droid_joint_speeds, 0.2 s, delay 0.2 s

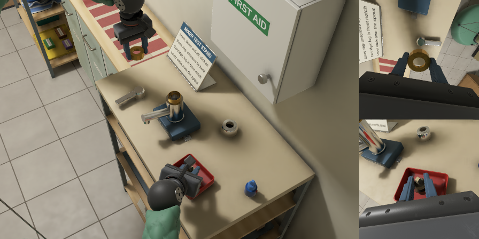R joints 72 43 -82 118 -130 42 33, 757 24 56, 49 65 -58, 79 -61 -1, 23. L joints 109 69 -98 116 100 -95 155, 662 397 206, 0 0 -100, -95 -30 0, 48. Torso joints 606. Base. Camera 605 -571 1090, 12 60 -79, 98 -21 -1

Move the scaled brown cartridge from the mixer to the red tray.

[0.00, 0.00, 0.00, 0.00, 0.00, 0.00, 0.00, 0.58, 0.00, 0.00, 0.00, 0.00, 0.00, 0.00, 0.00, 0.65, 0.000, 0.000, 0.000, 0.00]
